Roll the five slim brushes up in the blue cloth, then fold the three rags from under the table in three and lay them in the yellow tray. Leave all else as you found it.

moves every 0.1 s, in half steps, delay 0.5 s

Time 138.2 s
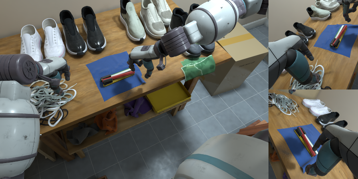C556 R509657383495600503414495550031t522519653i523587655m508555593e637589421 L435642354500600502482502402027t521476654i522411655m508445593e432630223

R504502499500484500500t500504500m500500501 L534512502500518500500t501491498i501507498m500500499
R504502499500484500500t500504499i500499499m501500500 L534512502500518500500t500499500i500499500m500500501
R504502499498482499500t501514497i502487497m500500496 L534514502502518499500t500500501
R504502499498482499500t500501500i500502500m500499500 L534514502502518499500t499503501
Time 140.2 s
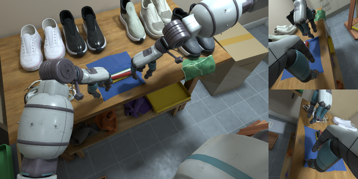C556 R511665381495600499401495488014t521534653i523583655m509555593e644582421 L469663358503600503425504434014t521466653i523418655m508445593e439644237

hold
hold
R500504500 L500502500
R500508500 L500508500
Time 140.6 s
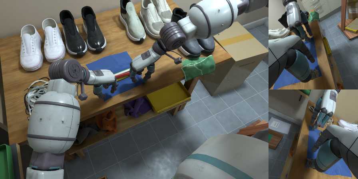C556 R510668380495600499402495479014t521534653i523583655m509555593e642583421 L473669360503600502419504441014t521466653i523418655m508445593e441646240

R500510500e498500501 L500512500
R500512500e498500501 L500514500
R500514500e494502500 L500514500
R499516498e494506500 L502516499
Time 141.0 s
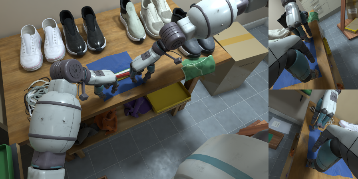C556 R510669380495600499402495479014t521534653i523583655m509555593e642583421 L473669360503600502419504441014t521466653i523418655m508445593e441646240

R499512498e500508500 L502512499
R500508500 L500508500
hold
hold
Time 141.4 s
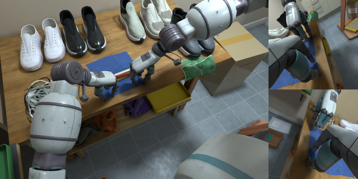C556 R510671380495600499402495479014t521534653i523583655m509555593e641583421 L473671360503600502419504441014t521466653i523418655m508445593e441646239

R498502499t500501501i500498500 L501504502t500499500i500501500
R496502499t500504501i501495500 L503504503t500495500i500504500
R494504500t500505500i501495500 L506504505
R494504500t500507500i500495500 L506504505i500504500
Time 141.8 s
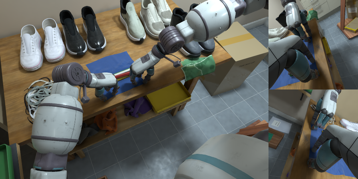C556 R510673380495600499402495479014t522534653i523583655m509555593e641584421 L474673360503600502419504441014t521466653i523418655m508445593e442647239

R494506500t500507499i500495500 L504504505t500496500i500504500
R494506500i500495500 L503504503t500496500i500504500
R494506500t500506500i501495500 L503504503t500496500i500504500
R494504500t500505500i500495500 L503504503t500496500i500504500
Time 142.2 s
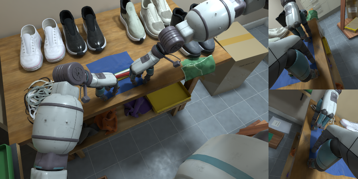C556 R510673380495600499402495479011t521535654i524579655m509555593e640584421 L474673361503600502419504441009t521463653i523421655m508445593e442647240

R492506500t501506500i501495500 L504504505t500496500i500505500
R492506500t501507499i501494500 L504504505t500496500i500505500
Rt500507500i501494500 Lt500496500i500505500
Rt500506499i501494499 Lt500496500i501505500
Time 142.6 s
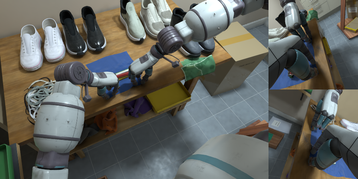C556 R509673379495600499402495479003t521540654i524573655m509555593e639584421 L475673361503600502419504441003t521459653i524426655m508445593e442648241

Rt500506499i501494498 L500504500t500496500i501505500
Rt500507499 Lt500495500i501505499
Lt500495500i500505499
Rt500508499 Lt500494500i500504499
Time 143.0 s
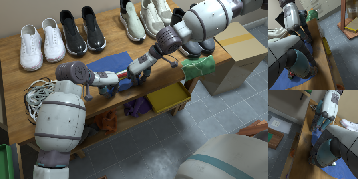C556 R508673379495600499402495479000t521545654i525568656m509555593e638585421 L476673362503600502419504441000t521455653i524431655m508445593e443648241

Rt500507498i500497499 Lt500492499
Rt501511497i501493498m500500498 Lt501494498i501506498m500500499
Rt502516495i502488496m500499496 Lt502490496i502511496m500500497
Rt502517494i502487495 Lt502486495i503515495m500501496
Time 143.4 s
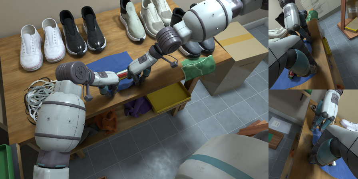C556 R508673379495600499402495479000t521547655i526562654m509555593e637585421 L476673362503600502419504441000t521452654i525436655m508445593e443648241

Rm500500496 Lt502484495i502514495m500500496
Rm500500496 Li502513495m500500496
Rt502515495m500500496 Lm500500496
Rm500500496 Lm500500496
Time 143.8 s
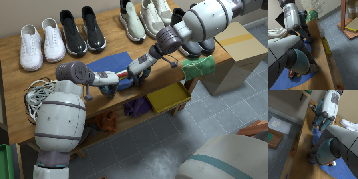C556 R508673379495600499402495479000t521547655i526562654m509555592e637585421 L476673362503600502419504441000t521451654i525436655m508445593e443648241

Rm500500496 Lm500500496
Rm500500496 Lm500500496
Rm500500496 Lm500500496
Rm500501497 Lm500500496
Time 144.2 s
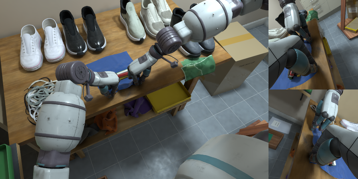C556 R508673379495600499402495479000t520549654i525563655m509554586e638585421 L476673362503600502419504441000t520451654i526437655m508445587e443648241

Lm500499497
Rm500502499
hold
hold
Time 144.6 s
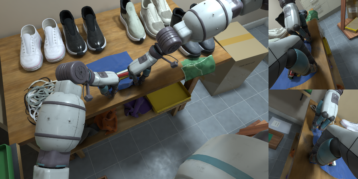C556 R508673379495600499402495479000t520549654i525563655m509554581e638585421 L476673362503600502419504441000t520450654i526436655m508445582e443648241

hold
hold
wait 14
R501504504t502514496i502488496m500499501 L498504501t502487495i502513495m500500501
R503504503t501504498i500499499m500498505 L496504499t502497498i500502499m500501505
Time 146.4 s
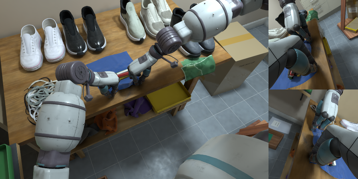C556 R508673379495600499402495479000t520549654i525563655m509556578e638585421 L476673362503600502419504441000t520450654i526436655m508444579e443648241

R505504503t501490499i498514501m500500507 L495504497t501510499i497485501m500501511
R507506502t501484500i498519501m500498510 L494504495t501517500i497479501m500499510
R507504504t501484500i497520501m500499509 L494502495t501519501i498483500m500499508
R507504504t500485501i498513499m500500507 L494502495t500516501i499488499m500501504
R507504504t500489500i499504499m500500503 L493504496t500512500i500497499m500501503
R507504502t500491500m500501501 L493504496i499500500
R507504502 Li500501500
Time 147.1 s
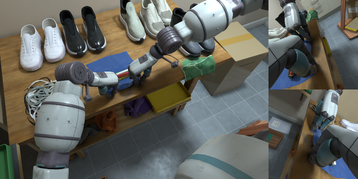C556 R508673379495600499402495479000t521546653i524568656m509555584e638585421 L475674362503600502419504441000t521453652i524430655m508446586e443648241

R505504503t500494501 L495504497
Rt500501500i500496499 Lt500502501i500501500
R502504501t500509499i501490498m500500497 Lt500501501
Rt501517497i502484496m500499496 L498504499t500500501
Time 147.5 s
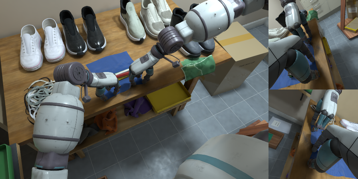C556 R510673380495600499402495479016t521533652i523584655m509554593e640585421 L474673361503600502419504441019t522470653i523415655m509446593e442647240

Rt501519496i502485495m500500496 Lt500499501
Rt500495502i499509502m500500503 Lt500499501
Rm500500503 Lt500499501
Lt500498501
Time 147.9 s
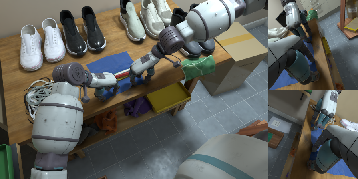C556 R511673380495600499402495479015t522532652i523580654m509555592e641585421 L474673361503600502419504441020t521471653i523416655m509446593e442647239

Rt499491502m500500501 Lt500498500
Rt499492501
Rt499492501
R500506500499500498500t499492501 L500506500498500501500t500498499
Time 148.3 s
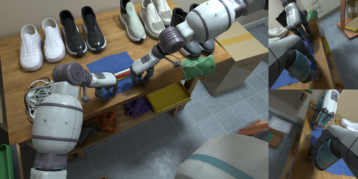C556 R510673380495600499402495479002t522542651i524575653m509554591e641585421 L473673360503600502419504441018t522470654i523416655m509446593e442647239

R500508500501500496500 L501508502
R501508502501500496500 L501508502499500502500
R501510502501500496500t500493501 L501508502499500502500
Rt500493502 L501508502
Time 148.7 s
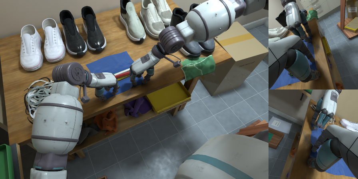C556 R510673380495600499402495479013t522535653i523583655m509554592e641585421 L473673360503600502419503441017t521469654i523416655m509446593e442647239

hold
Ri499501500
hold
R503510503499500498500 L500508500498500501500t500499500i500499500
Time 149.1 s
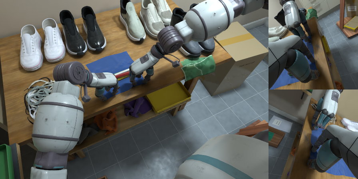C556 R510673380498600499402498479014t521534653i523583655m509554592e639584421 L473673360501600501419501441016t521468653i523416655m509446593e442647240

R503510503501500496500 L500508500497500503500
R501510502501500496500t500493501 L501508502497500505500
R501510502501500496500 L500508500497500503500
Rt500497500
Rt500502499 Lt500501500
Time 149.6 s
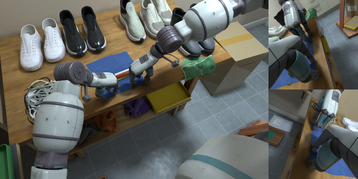C556 R510673380499600500402499479015t521533653i523583655m509554593e638584421 L474673360500600501419501441016t521467653i523417655m509446593e442647241

Rt500505499
hold
R502510501500500500500t500503500 L498508501500500500500
R502508501501500502500 L498508499501500498500i500498500
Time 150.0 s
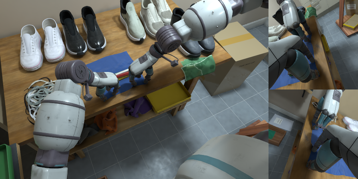C556 R510673380501600500402501479021t521528654i523584655m509554593e637583422 L474673361498600499419498441015t521467653i523417655m509445593e441646241

Rt500501500
R501508502 Li499498501
Ri500499501
Lt500496499i500503499m500500498
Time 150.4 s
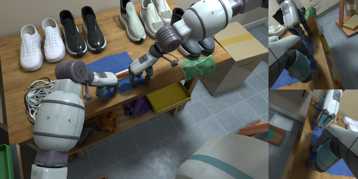C556 R510673380500600500402500479017t521531653i523584655m509554593e637583421 L474673361499600500419499441016t521468653i523417654m509445593e442646241

Rt500503499i500498500 L500508500500500500500t501490498i501509498m500501496
R499510502t500506500i500496500 L501506502t502483496i503516496
R498508501i501493500 L501506504t502480494i503520494m500500496
R496508501t500504500 L503504503t501484496i502516495m500500496
R496508501t500505500i501492500 L504500505t500490497i501509497m500500496
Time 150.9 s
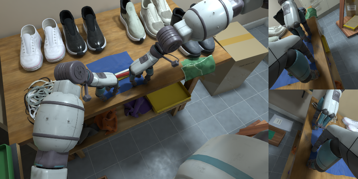C556 R510673380500600500402500479017t521532654i523584655m509554593e638583421 L474673360500600500419500441016t521467653i523417655m509445593e442647241

R498508501t500505500i501492499 L504498505498500501500i501508498m500500496
R498508501i501491499 L506500505t501490497i502510497m500500496
R496508501501500496500t500505500i501491499 L506500505499500502500t501489497i502511496m500500496
R496508499t500505500 L505500503i502512496m500500496
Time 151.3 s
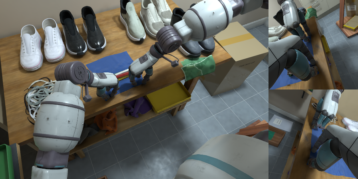C556 R510673380499600500402499479010t521537653i523581656m509554593e638584421 L474674361500600500419500441000t523451649i525432651m509446589e442647241

R498508499501500496500t500505500i501492499 L505500503499500502500t501488496m500499497
R499508498501500496500t500505500i501493499 L506502505t501487496i502513495
R500508500500500494500t500505500i501493499e482492501 L503500503499500502500i502513495m500499499
Rt500505500i501494499e488492502 L501500502t502486495
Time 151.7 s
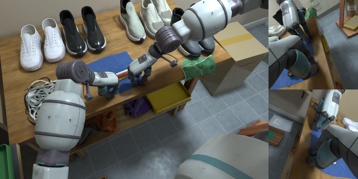C556 R508673380499600500402499479001t521542653i524573656m509554593e636584422 L475674361500600499419499441000t522449649i526434651m509446583e442647242

Rt500506499 L500502500498500501500i503514495
Rt500506498i501493498 Lt502486494i503515494
Rt502515495i503485495m500500497
Rt503523491i504476490m500499496 Li502515494
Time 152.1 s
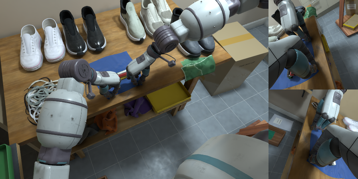C556 R507673379501600500402501479000t521548654i525567656m509554593e634583422 L476674362498600499419498441000t522448650i525434652m509445579e442647243

Rt503525490i504474489
Rm500500496
Rt503525490m500500496 Lt501485494
Rt504526490i503475489m500500496 Li501515493
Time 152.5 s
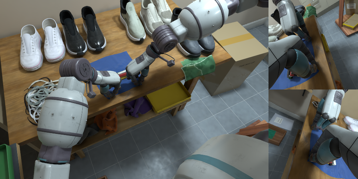C556 R507673379503600500402503479000t521550654i525565655m509554593e633582422 L476674362497600498419496441000t522448650i526434653m509445579e442647244

Rm500500496
R501502502m500500496 L499498502
R501498502m500500496 L499494502
R499492504m500501497 L499490502
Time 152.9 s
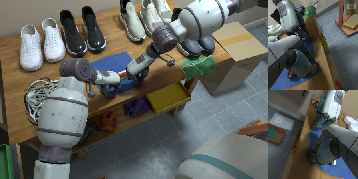C556 R508673379503600500402503479000t520550654i527563655m509554588e633582422 L476674362497600498419497441000t522448650i527434653m509445579e442647244

R499486502m500501498 L499486502
R499482502m500502498 L499482502
R499484502 L499484502
R499488502 L499488502t500506503i499494503m500501514
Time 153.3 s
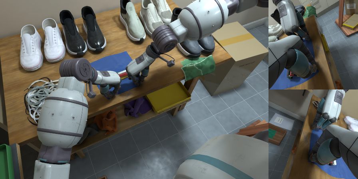C556 R508673379503600500402503479000t520550654i526562654m509554582e633582422 L476674362497600498419496441000t522448650i525434653m509445579e442647244

R499494502 L499494502t499503503i499497503
R498496501 Lt500501502i500499502
R500498500t502502500i499502501m500499504 L500498500t500497501i501505500
Rm500498508 Lt501492498i502509497m500500499
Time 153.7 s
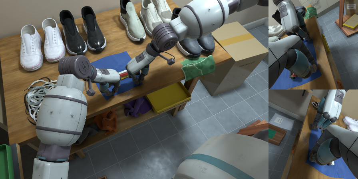C556 R507670380503600500402503479000t520550654i526562654m509556579e633580422 L476670363497600498419496441000t522448650i525434653m509445579e441646246

Rm500499510 L500500500t502483494i503518493m500501496
Rt502506498i501495499m500500505 Lt502481493i503519493
Rt502503498i501497499 Lt501489496i501511496m500500496
Rm500500501 L500500500t500498499i500503499m500500496
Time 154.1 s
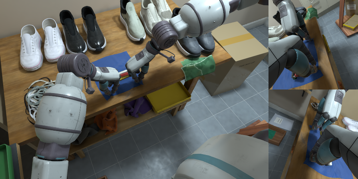C556 R507669380503600500402503479000t520550654i526562654m509556578e633580422 L476669363497600498419496441000t521451653i524431655m509446592e441645246

Rt501501499i500501500m500500503 Lt501498499i501502499m500500496
Rm500500504 Lt501498499m500500496
Rt501504499 Lm500499498
Li500502500
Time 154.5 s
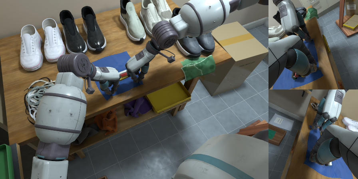C556 R507669380503600500402503479000t520550654i525566656m509554588e633580422 L476669363497600498419496441000t521448653i525434655m509446589e441645246

Rt501504499 Lm500500501
Lm500500501
Lm500500501
hold
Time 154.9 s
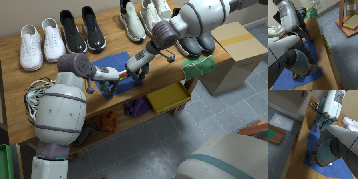C556 R507669380503600500402503479000t520547654i526563655m509555590e633580422 L476669363497600498419496441000t521450653i526434655m509446585e441645246

hold
Rt501503499
hold
hold
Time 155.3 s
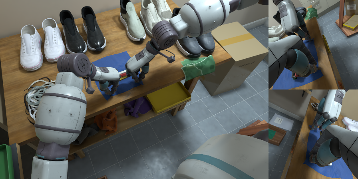C556 R507669380503600500402503479000t520547653i526563655m509555592e633580422 L476669363497600498419496441000t521450653i525434656m509445585e441645246

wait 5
Ri500503501
hold
Ri500502500
Rt501505498i501498499m500500498
R501500502t501511497i501492497m500500496 L498500501
R500500506499500502500t501504499i500501500 L493500504501500498500
R501500510499500504500t501503499i500503500 L487498506503500497500
R503500516500500506500t501502499i500504501m500500501 L483498507505500494500
R501500518498502509500m500500502 L482500510505500494500
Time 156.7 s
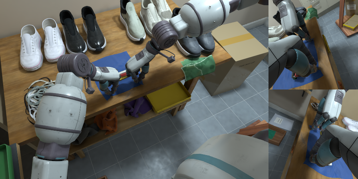C556 R507669380503600500402503479000t520548653i526564655m509555592e633580422 L476669363497600498419496441000t521450653i525434656m509445585e441645246

R502502520498502509500t501503499 L482502510504500493500
R501506516498500507500t501504499i500502500 L484506509505500494500
R502510512499500504500 L485512506503500497500
R500516508m500500499 L492518502
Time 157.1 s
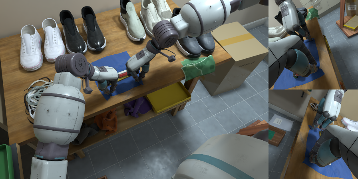C556 R507669382501600500402501479000t520547653i527563655m509555588e635580422 L474669364499600499419499441000t521450653i525434656m509445585e441645246

R501518504i500503500 L498520501502500499500
R500516500t501506499i500498499 L500520500
R499512498t501509498i500494498m500500498 L500514500t501494498i501506498
R500508500t502511497i501493497m500500496 L500508500t501493498i501507498m500500498
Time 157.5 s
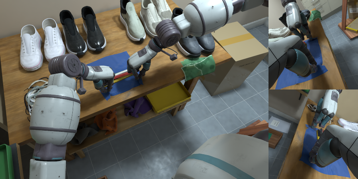C556 R507669386496600499402496479000t520547653i527563655m509555590e639582421 L470670366504600502419504441000t521450653i525434656m509445585e441646246

Rt502511497 Lt501493498m500500496
Rm500500496 Li501507498
Ri500494498m500500496 Lt501493498m500499497
Rt502511498 Lm500499498
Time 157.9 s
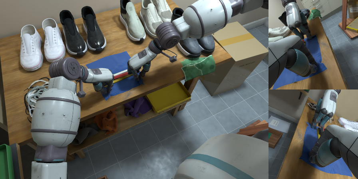C556 R508673386495600499402495480000t520547653i527562654m509555589e639584421 L470673366504600503419505442000t521450653i525434656m509445585e442647245

R500504500m500500496 L500508500t501492498m500499498
R503506497t503512497i500492497m500501497 L501508496
R506506492t503511497 L502508491
R509506489m500501499 L502506487
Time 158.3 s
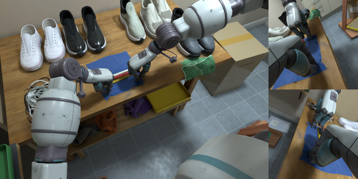C556 R508673386495600499402495480000t520548653i527561654m509555584e639584421 L470673366504600503419505442000t521450653i526435655m509445581e442648245

R511504486 L504506484
R512504486 L503506482
R512504486e510500499 L503506482i500508497
R512504486e510500499 L503506482
